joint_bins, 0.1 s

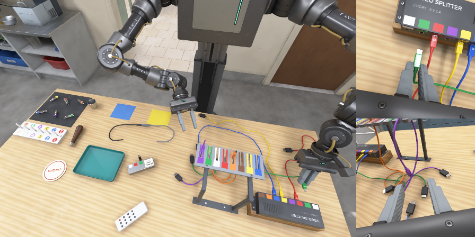R joints 64 27 -119 117 51 -59 -129, 539 -37 133, 82 44 -38, 47 -88 0, 39. L joints 83 49 -104 83 -49 -16 -59, 648 407 79, 44 0 -90, 0 -100 0, 10. Torso joints 822. Base. Camera 916 -3 693, -59 -13 -80, -21 98 0

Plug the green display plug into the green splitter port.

128 128 128 128 128 128 128 89 126 124 128 121 130 130 125 1 128 128 128 128
